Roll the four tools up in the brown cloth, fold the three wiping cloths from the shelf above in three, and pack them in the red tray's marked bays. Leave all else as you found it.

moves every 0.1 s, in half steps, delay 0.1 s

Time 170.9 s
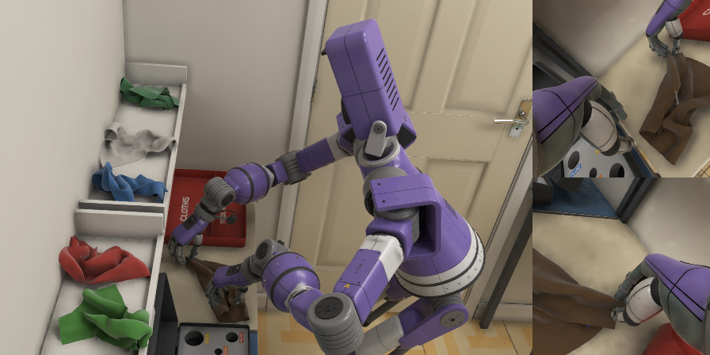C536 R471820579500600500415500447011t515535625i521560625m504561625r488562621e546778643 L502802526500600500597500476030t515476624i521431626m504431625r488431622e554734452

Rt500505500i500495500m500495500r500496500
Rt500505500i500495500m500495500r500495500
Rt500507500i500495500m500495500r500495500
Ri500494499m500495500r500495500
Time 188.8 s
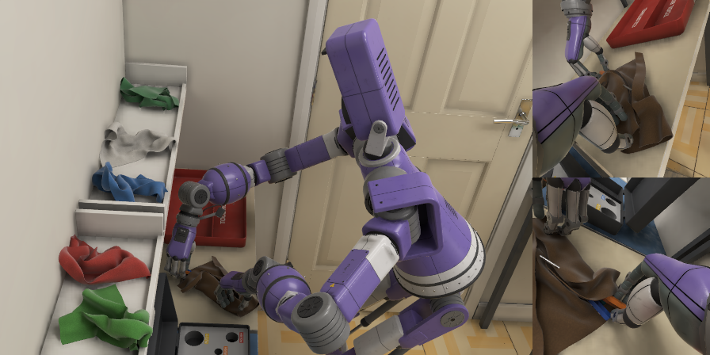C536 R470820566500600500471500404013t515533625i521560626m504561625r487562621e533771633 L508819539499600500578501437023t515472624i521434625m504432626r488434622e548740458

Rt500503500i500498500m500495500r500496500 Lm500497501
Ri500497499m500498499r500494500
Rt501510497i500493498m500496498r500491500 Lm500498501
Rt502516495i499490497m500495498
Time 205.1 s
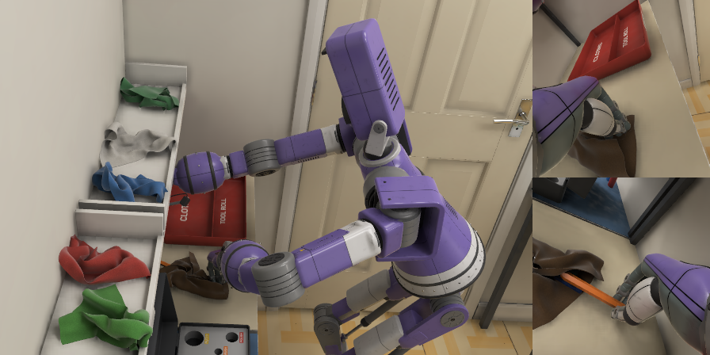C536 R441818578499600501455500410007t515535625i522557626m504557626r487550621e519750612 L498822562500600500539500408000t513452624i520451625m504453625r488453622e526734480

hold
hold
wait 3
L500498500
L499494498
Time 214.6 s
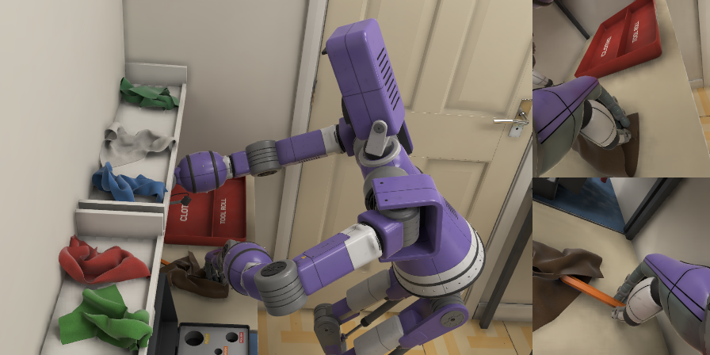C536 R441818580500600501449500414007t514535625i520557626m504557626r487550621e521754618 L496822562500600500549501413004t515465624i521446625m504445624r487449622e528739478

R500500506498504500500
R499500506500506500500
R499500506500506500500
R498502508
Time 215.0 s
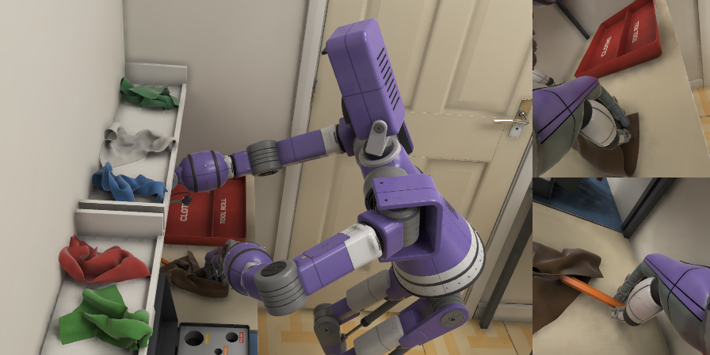C536 R441818581500600500446500416007t514535625i520557626m504557626r487550621e521756620 L496822562500600500549501413004t515465624i521446625m504445624r487449622e528739478

R500502508500504498500
R498500508500504498500
R498500508500506500500
R498500508 Lt500501500
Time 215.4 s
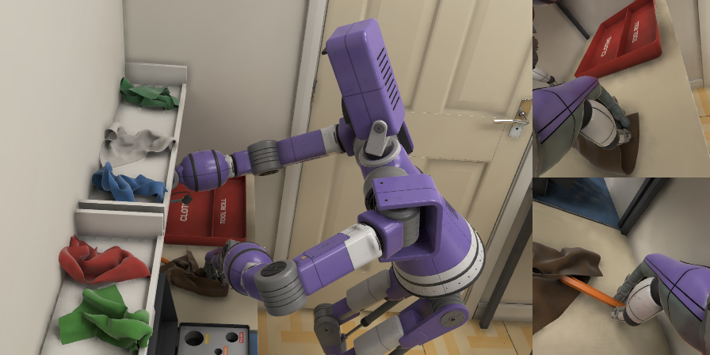C536 R441818583500600500444501417007t514535625i520557626m504557626r487550621e522756622 L496822562500600500549501413004t515465624i521446625m504445624r487449622e528739478

R498500508500504500500
R498500510500504500500
R498500510500504500500
R498500510500504500500
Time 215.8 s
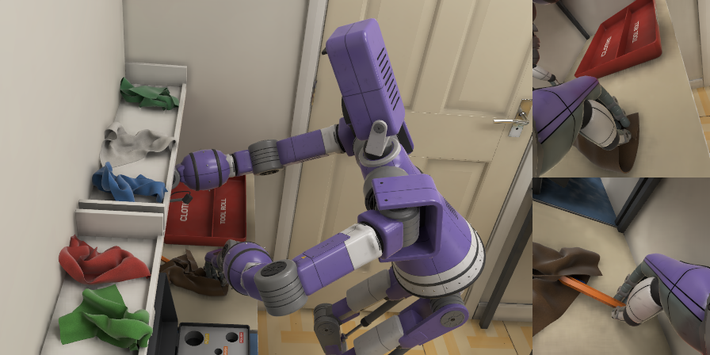C536 R441818584500600500441500419007t514535625i520557626m504557626r487550621e522757623 L496822562500600500549501413004t515465624i521447625m504445624r487449622e528739478

R496500507500506500500
R498500508
R498500508500504500500
R498500510500504500500
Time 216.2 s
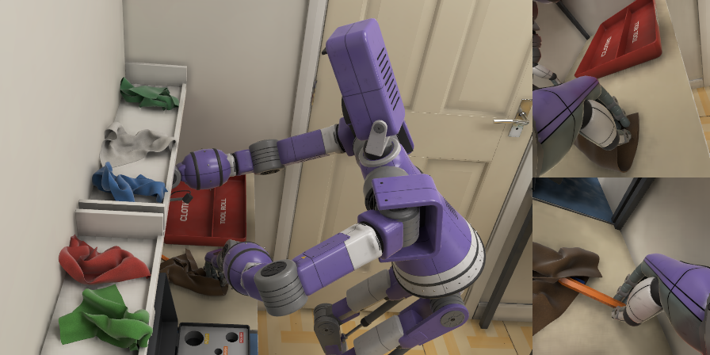C536 R440818586500600500439500421007t514535625i520557626m504557626r487550621e523758625 L496822562500600501549501413004t515465624i521447624m504445624r487449622e528739478

R498500510500506500500
R498500510
R499500506500504500500
R497500505
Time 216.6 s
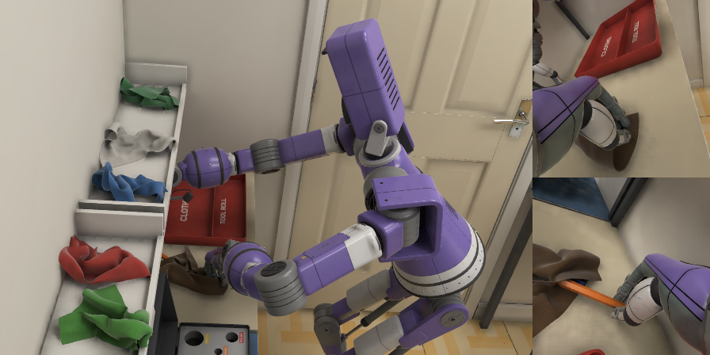C536 R440818588500600500436500423007t514535625i521556626m504557626r487550621e524758627 L496822562500600500548501413004t515465624i521447624m504445624r487449622e528739478

R497502503500502500500
R497500503
R500500502
hold
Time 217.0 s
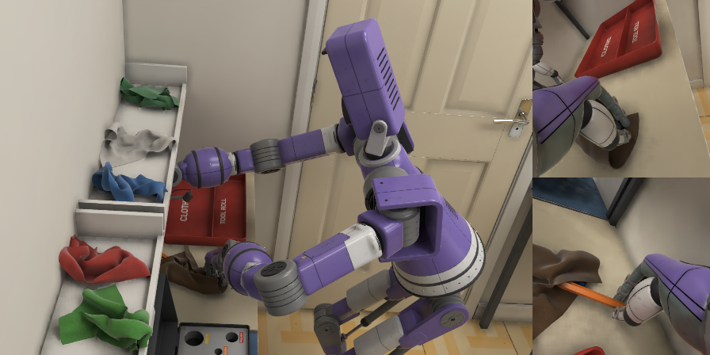C536 R440818589500600500435500424007t514535625i521556626m504557626r487550621e524759627 L496822562500600500548501413004t514465624i521447624m504445624r487449622e528739478

hold
hold
hold
hold
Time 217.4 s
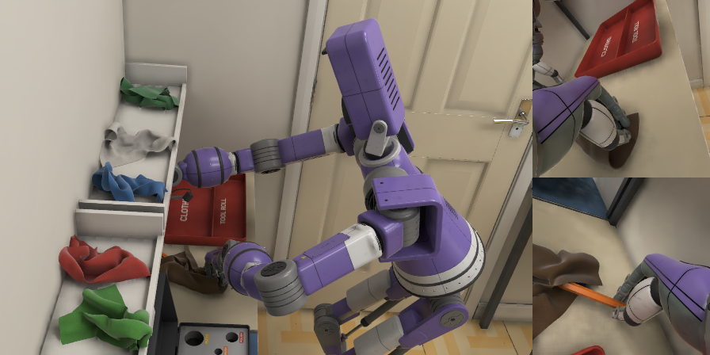C536 R440818589500600500435500424007t514535625i521556626m504557626r487550621e524759627 L496822562500600500548501413004t514465624i521447624m504445624r487449622e528739478

R498500501
R495500503500502500500t504517495
R493500504
R491500504
R491500504499502498500
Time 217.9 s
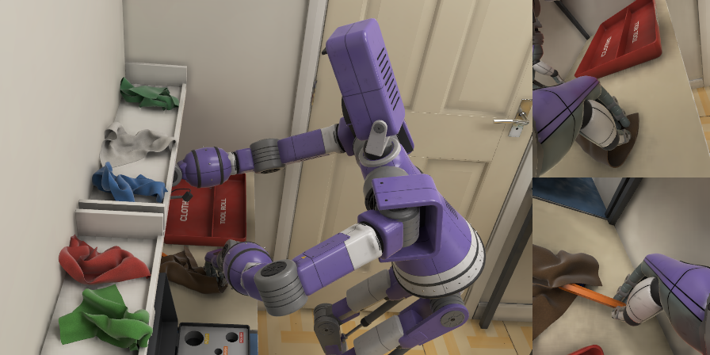C536 R439818589500600500435500424007t514535625i521556626m504557626r487550621e523758627 L496822562500600500548501413004t514465624i521447624m504444624r487449622e528739478

R491500504
R493502504t501509496i500493498m500498499r500501500
R493502504
R493502502
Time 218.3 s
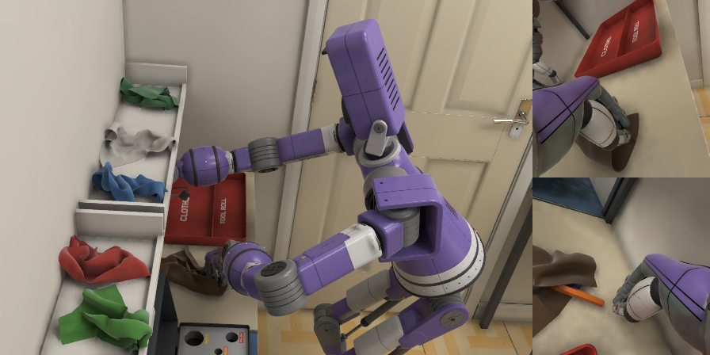C536 R437817590501600500434500425000t516543623i520553625m504552624r487550621e522756624 L496822562500600500548501413004t514465624i521447624m504445624r487449622e528739478

Rt501509497
R498500501
hold
Rt501506498i500494498
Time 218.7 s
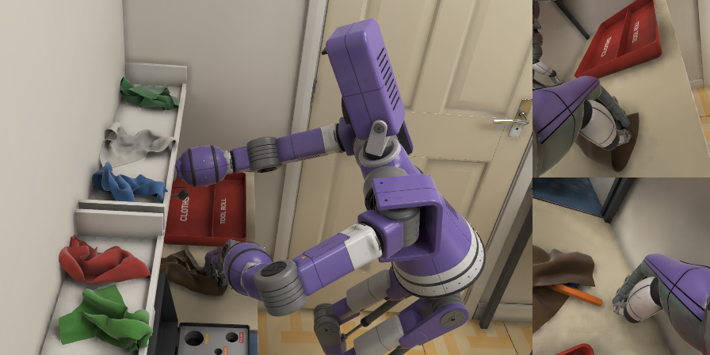C536 R437818591501600500434500425000t515543623i521552625m504551623r487551621e521754622 L496822562500600500549501413004t514465624i521447624m504445624r487449622e528739478

Rt500499500i500498499m500501501
R500500498t500497500i500500499m500503501r500502500
R503498497500498500500t500492501i500506501m500507502r500507501
R507496496500496500500t500489501i500511501m500511501r500511500
R509494496500494500500t500489501i500511500m500510500r501508499
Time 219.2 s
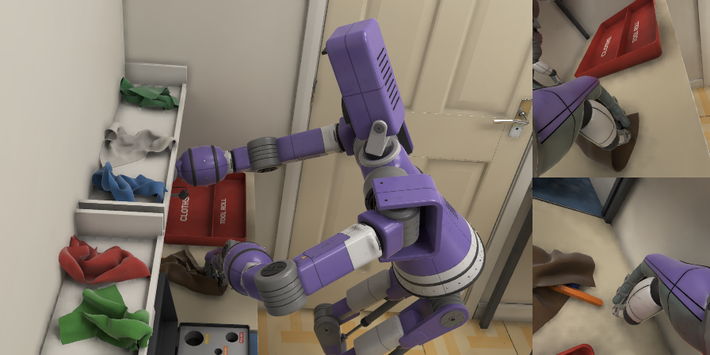C536 R437817590501600500434500424003t515538624i521555625m504556625r487555622e521755623 L496822562500600500549501413004t514465624i521447624m504445624r487449622e528739478

R510492494500494500500m500507500r500508500
R510492492500492500500
R512494493500492500500
R515498491500492500500
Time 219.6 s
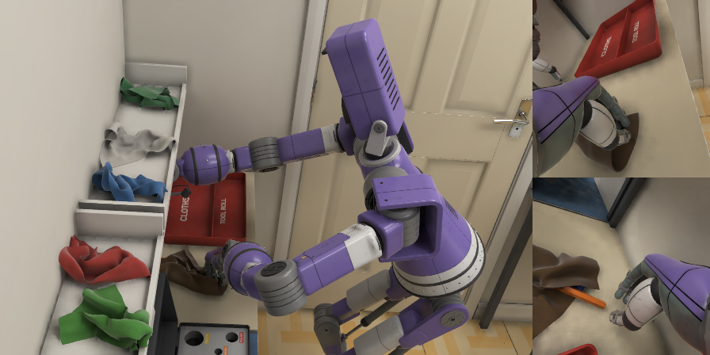C536 R439816589500600500438500421020t515529624i521564625m504565625r488564622e522756626 L496822562500600501549501413004t514465624i521447624m504445624r487449622e528739478

R515500491500492500500r500501500
R513502491500490500500
R512504493500490500500
R513504491500492500500
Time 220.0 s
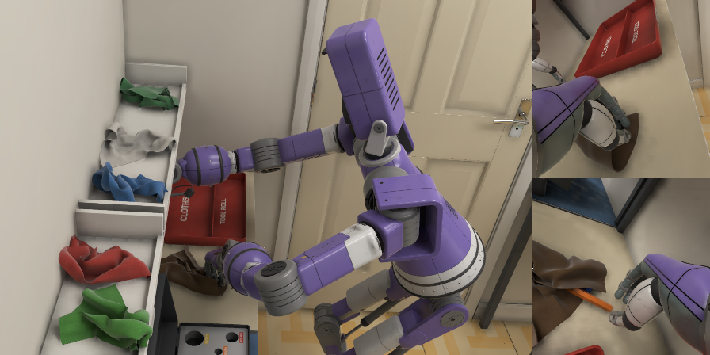C536 R442815588500600500443500418021t515529624i521564625m504565625r487565622e524758628 L496822562500600500549501413004t514465624i521447624m504445624r487449622e528739478

R510502492500492500500
R508502494500494500500
R506502493500494500500
R505502495
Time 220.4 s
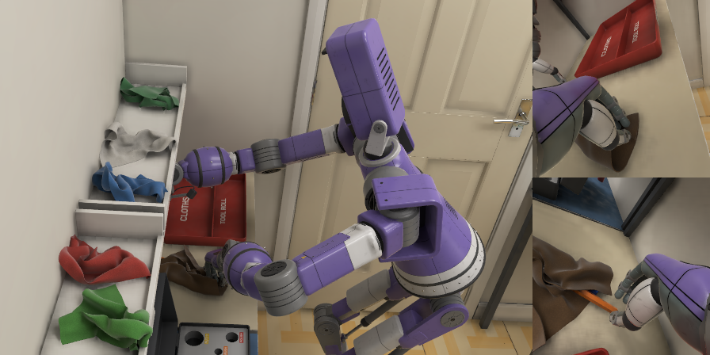C536 R444816586500600500447500415021t515529624i521564625m504565625r487565622e524759628 L496823562500600500549501413004t514465624i521447624m504445624r487449622e528739478

hold
R502502500
hold
hold
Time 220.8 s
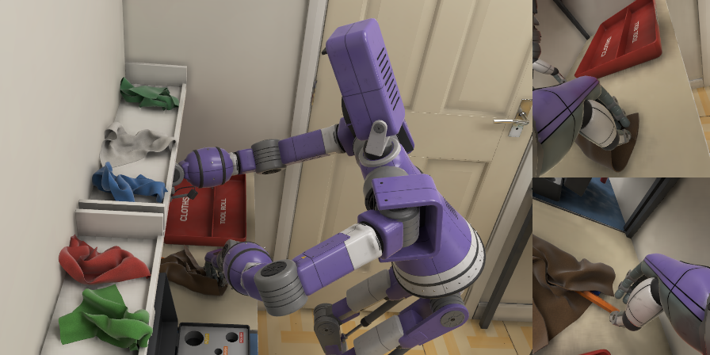C536 R445816586500600500448500414021t515529624i521564625m504565625r487565622e525760628 L496823562500600500549501413004t514465624i521447624m504445624r487449622e528739478

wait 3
R500508498500498500500
R501516496500496500500
R499520496
R499520496500498500500
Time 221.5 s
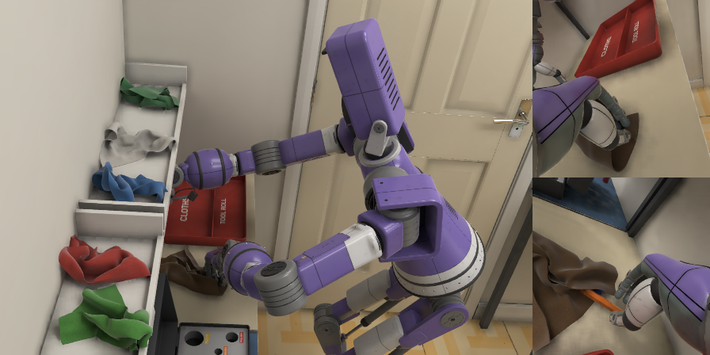C536 R445818585500600500450500413021t515529624i521564625m504565625r487565622e525760627 L496823562500600500549501413004t514465624i521447624m504445624r487449622e528739478

R499520498500498500500
R501518496500496500500
R499510498
hold
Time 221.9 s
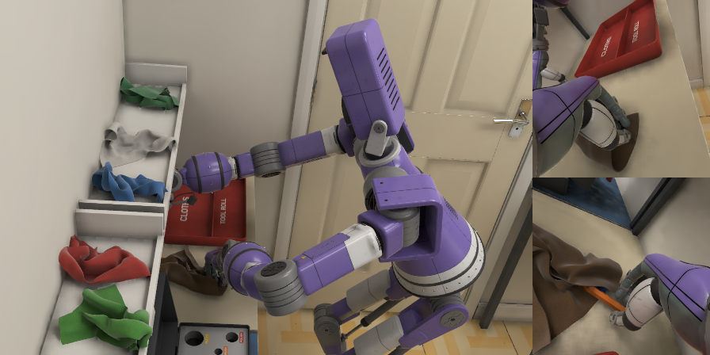C536 R445822584500600500452500412021t515529624i521564625m504565625r487565622e524760624 L496823562500600500549501413004t514465624i521447624m504445624r487449622e528739478

hold
R500502500
hold
hold
hold
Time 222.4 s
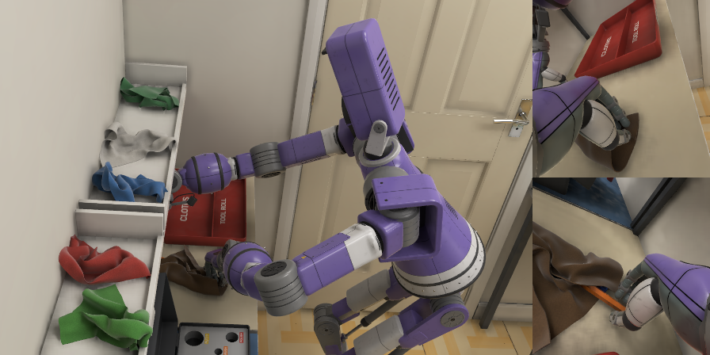C536 R445822584500600500452500412021t515529624i521564625m504565625r487565622e524760624 L496822562500600500549501413004t514465624i521447624m504445624r487449622e528739478

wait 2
Ri500501500r500499500
Rt500505500i500497500m500495500r500495500
hold
Rm500495500r500494500
Rt500504500i500496500m500495500r500494500
Rt500504500m500495500r500494500
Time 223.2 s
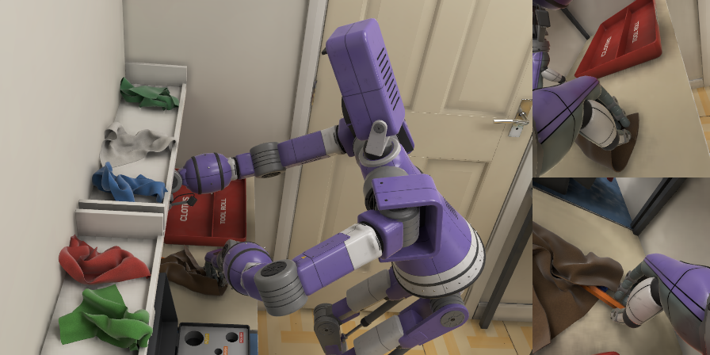C536 R445822584500600500452500412013t515533624i521562625m504560625r487560622e524760624 L496822562500600500549501413004t514465624i521447624m504445624r487449622e528739478

R498502500t500502500i500496500m500499500r500494500
Rt500499499i500496500r500494500
Rt500502499i500501500m500498499r500498500
Rt500511497i500497499m500496499
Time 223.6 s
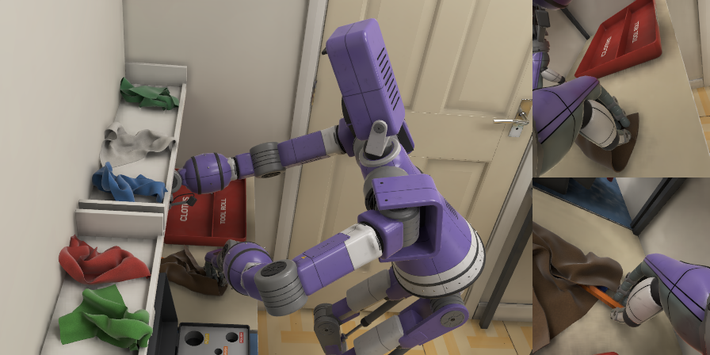C536 R445822584500600500452500412011t515533624i521558626m504558626r487552622e524759623 L496822562500600500549501413004t514465624i521447624m504445624r487449622e528739478

Rt501519495i499494498m500494498
Rt502522492i499490496m501493497
Rt502520493i499489496m501492496
Rm501491496
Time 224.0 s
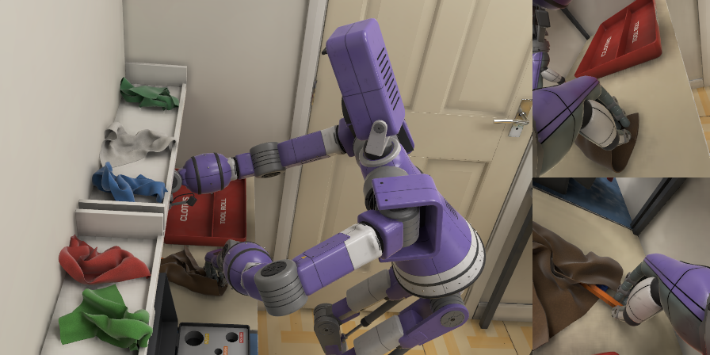C536 R445822584500600500452500412007t515537624i521559625m504558626r487553622e524759624 L496822562500600500549501413004t514465624i521447624m504445624r487449622e528739478

hold
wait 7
R502500499
R505498497
R509498496
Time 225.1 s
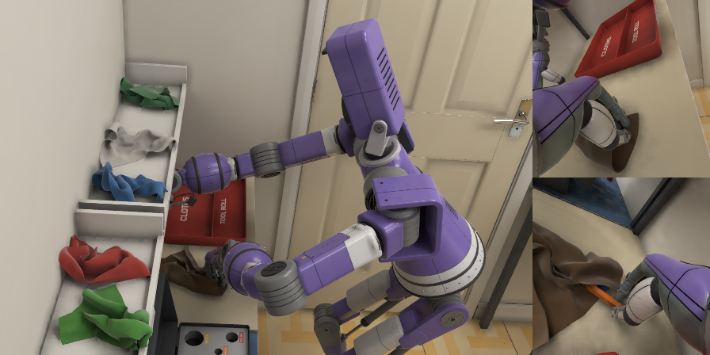C536 R445822584500600500452500412007t515536624i521559625m504558626r487553622e524760624 L496823562500600500549501413004t514465624i521447624m504445624r487449622e528739478

R512498495
R514496495
R514494493
R516494496499498498500
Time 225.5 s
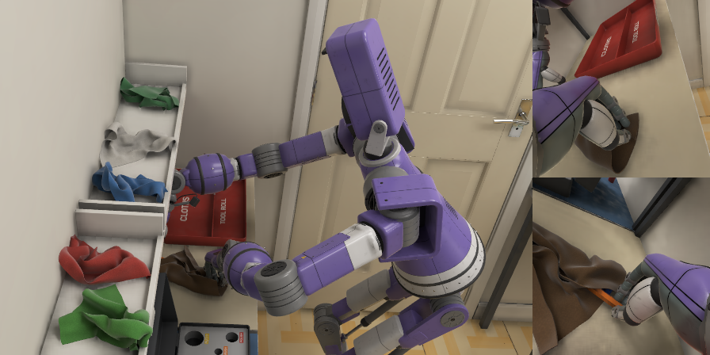C536 R447821583500600500452500412007t515537624i521559625m504558626r487553622e526762627 L496823562500600501549501413004t514465624i521447624m504445624r487449622e528739478

R513496497
R508494500500496500500
R507496504500494500500
R504496509500492500500
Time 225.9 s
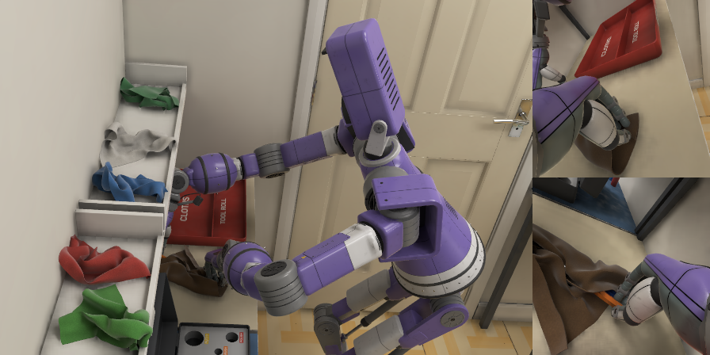C536 R450820583500600500453500412007t516537624i521559625m504558626r487553622e527764629 L496823562500600501549501413004t514465624i521447624m504445624r487449622e528739478

R502496509500494500500
R502496507500494500500
R504496507500494500500
R502496507500494500500
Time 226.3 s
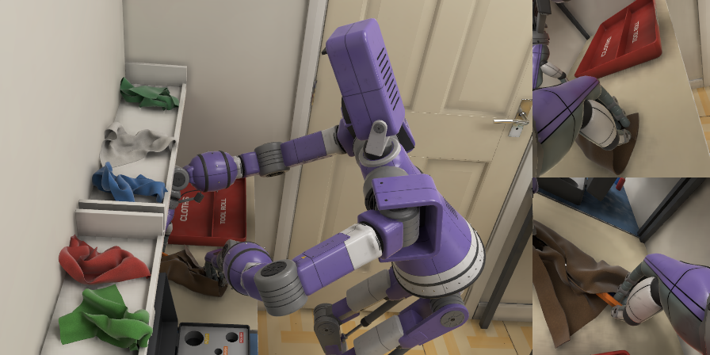C536 R451819584500600500457500410007t516537624i521559625m504558626r487553622e527763631 L496822562500600500549501413004t514465624i521447624m504445624r487449622e528739478

R500498506500494500500
R501498504
hold
hold
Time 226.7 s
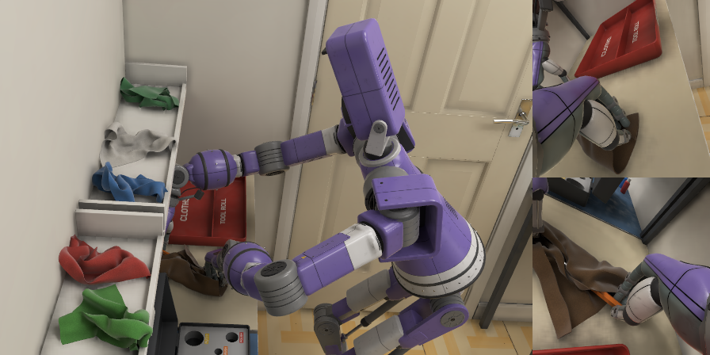C536 R451819585500600500461500408007t516537624i521559625m504557626r487553622e527763631 L496823562500600501549501413004t514465624i521447624m504445624r487449622e528739478

hold
R500498500500498498500
R502494500
R502490500500498500500
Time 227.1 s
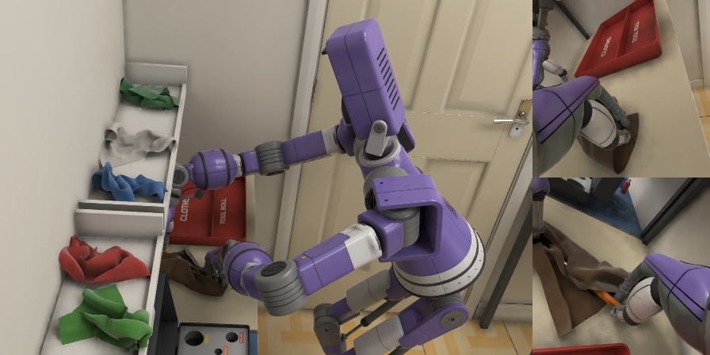C536 R452819586500600500461500408007t516537624i521559625m504557626r487553622e527763631 L496823562500600500549501413004t514465624i521447624m504445624r487449622e528739478

R503488503
R505486503498498500500
R505486503
R505484503500496500500
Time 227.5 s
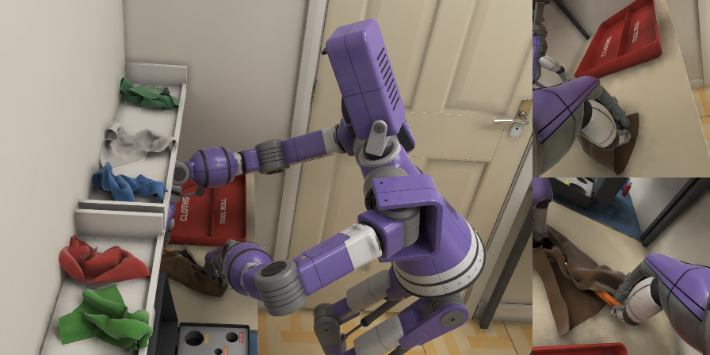C536 R452816586500600500462500407007t517537624i521559625m504557626r487553622e528763633 L496822562500600500549501413004t514465624i521447624m504445624r487449622e528739478

R505484503500496500500
R503486503
R503488503500498498500
R504490501
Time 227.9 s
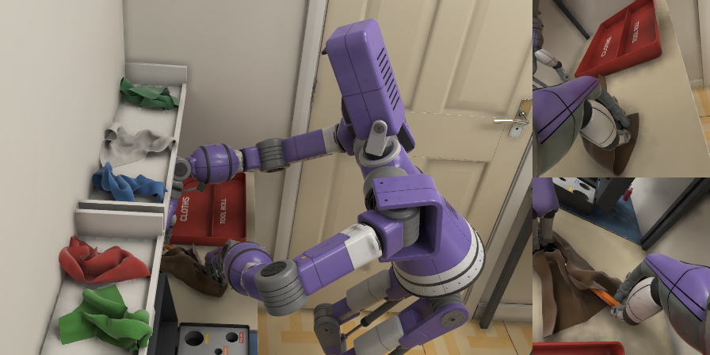C536 R454813587500600500464500407007t517537624i521559625m504557625r487553622e528763635 L496822562500600500549501413004t514465624i521447624m504445624r487449622e528739478

R502494500
hold
hold
hold
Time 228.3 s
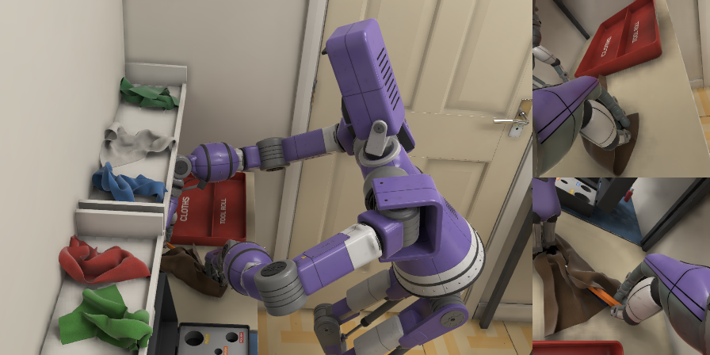C536 R454812587501600500465500407006t517537624i521559625m504557625r487553622e528762636 L496823562500600500549501413004t514465624i521447624m504445624r487449622e528739478

hold
R500498500
hold
hold
R498500500
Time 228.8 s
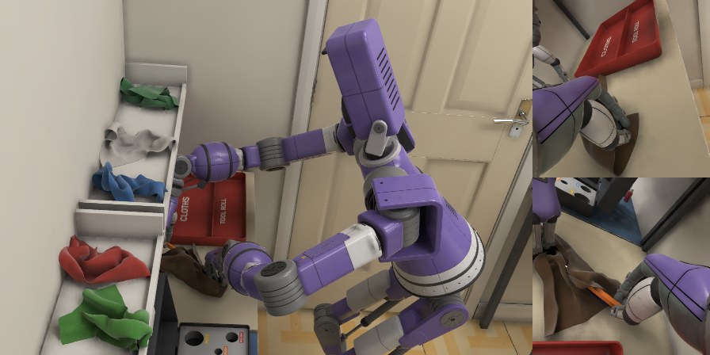C536 R454811587501600500465500407006t517537624i521559625m504557625r487553622e528762636 L496822562500600500549501413004t514465624i521447624m504445624r487449622e528739478

hold
hold
R500500500
hold
hold
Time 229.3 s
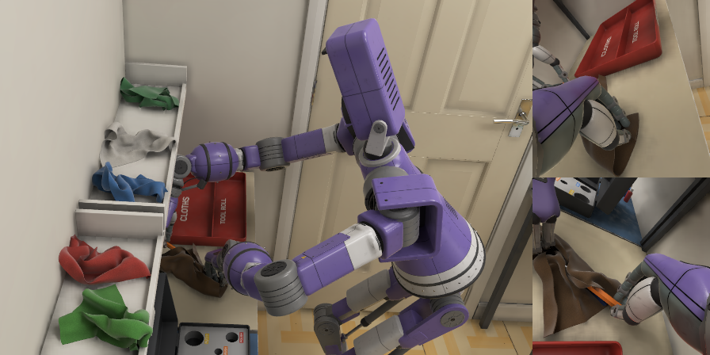C536 R454811587501600500465500406006t517537624i521559625m504557625r487553622e528762636 L496823562500600500549501413004t514465624i521447624m504445624r487449622e528739478

hold
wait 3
R500500500500498502500
R498500501501498504500
R498502501503496505500
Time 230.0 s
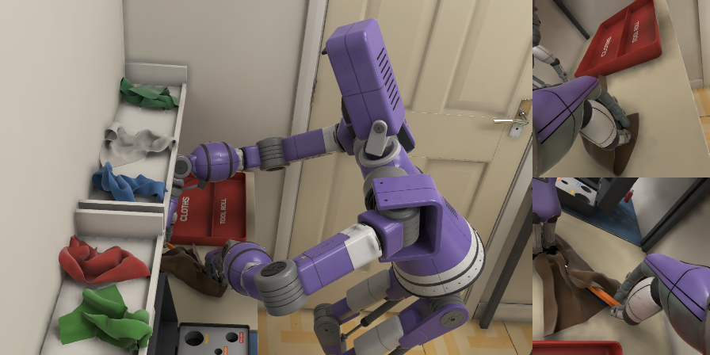C536 R454811587500600500465500406006t517537624i521559625m504557625r487553622e528762636 L496823562500600500549501413004t514465624i521447624m504445624r487449622e528739478

R498502501503496505500
R496502501504496507500
R495502503504496509500
R495504505504494509500
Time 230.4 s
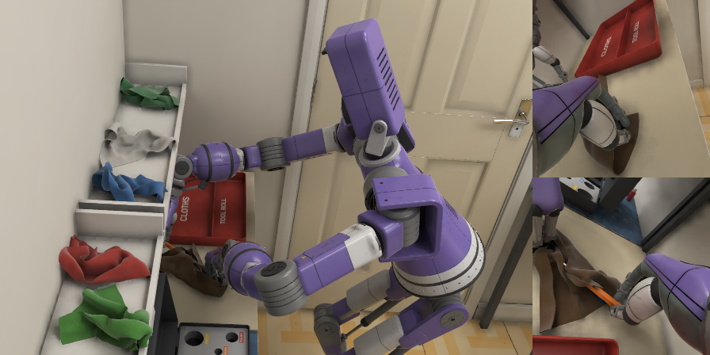C536 R453812587495600503468501405006t517537624i521559625m504557625r487553622e528763636 L496823562500600500549501413004t514465624i521447624m504445624r487449622e528739478

R497504505506494510500
R495504505506494510500
R495502503504496509500
R497502503504496507500
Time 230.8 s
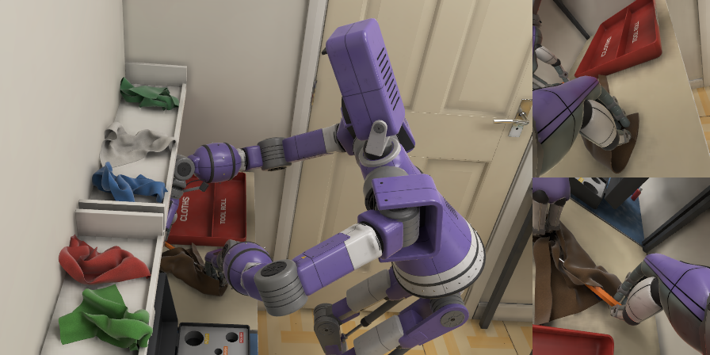C536 R452812588488599506471502404006t517537624i521559625m504557625r487553622e529763637 L496822562500600500549501413004t514465624i521447624m504445624r487449622e528739478

R497502503504496507500t499519492m500493497r500499500
hold
R498502501501498502500
hold
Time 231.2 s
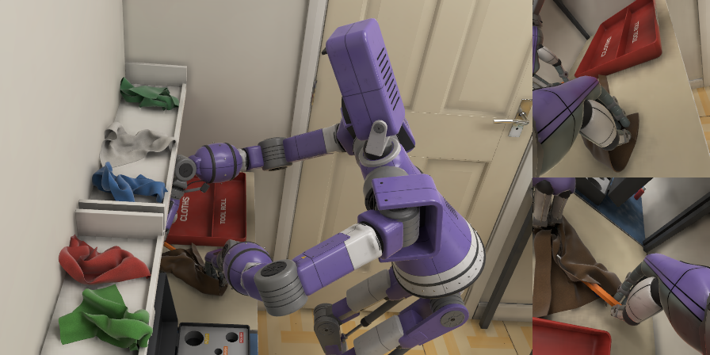C536 R451812589484598508473503404006t517537624i521559625m504557626r487552622e530764638 L496823562500600500549501413004t514465624i521447624m504445624r487449622e528739478

hold
hold
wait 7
L503510497
L507510496
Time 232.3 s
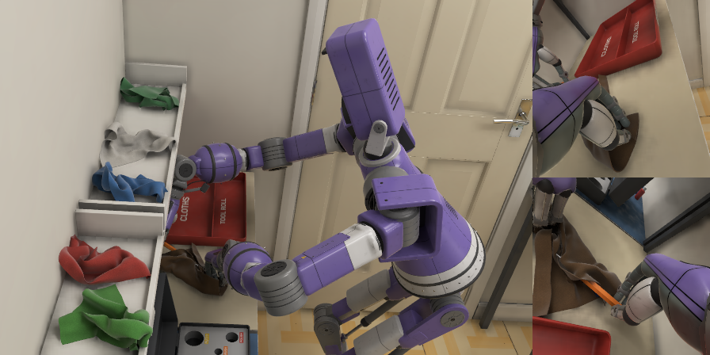C536 R451813589484598508473503404006t517537624i521560626m504557626r487552622e530764638 L496823562500600500549501413004t514465624i521447624m504445624r487449622e528739478

L512510493
L517512492
L517512490
L517512490
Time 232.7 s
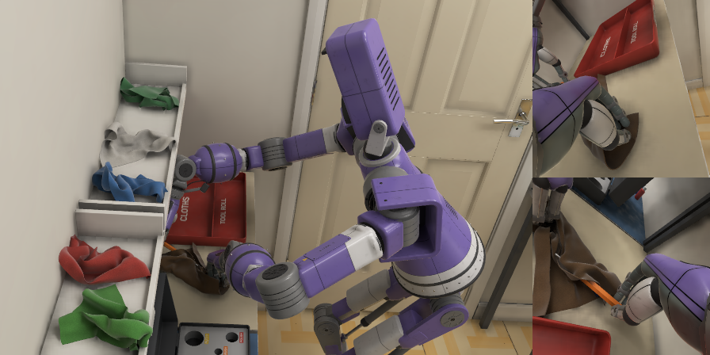C536 R451813589484598508473503404006t517537624i521560626m504557626r487552622e530764638 L498823562499600501548501413005t514465624i521446625m504444625r487449622e529739477

Rt498518493m501492496 L517512490
L517514490
L517514490
L519512490
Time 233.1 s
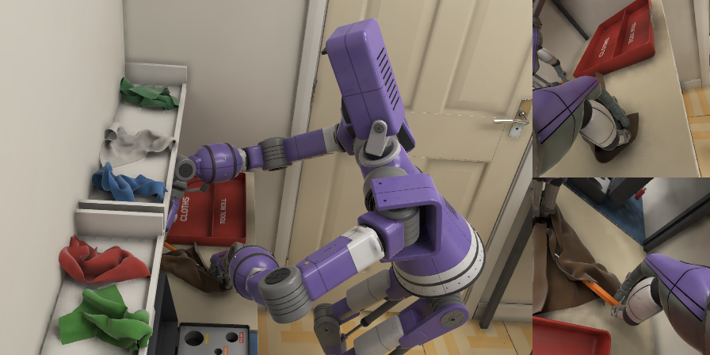C536 R451813589484598508473503404006t517537624i521560625m504557626r487552622e530764638 L500823560499600501549501413005t514465624i521446625m504444625r487449622e531740475

L519514490
L519514490497498497500
L519512488
L519512490
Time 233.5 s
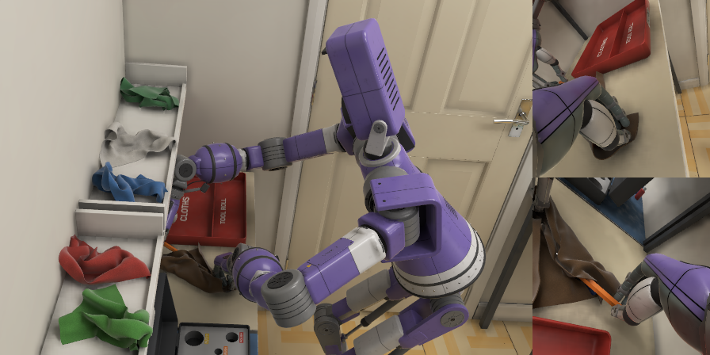C536 R451813589484598508473503404006t517537624i521560625m504557625r487552622e530764638 L503822559499600500549501413005t514465624i521446625m504444625r487449622e532741473

L517512490
hold
hold
hold
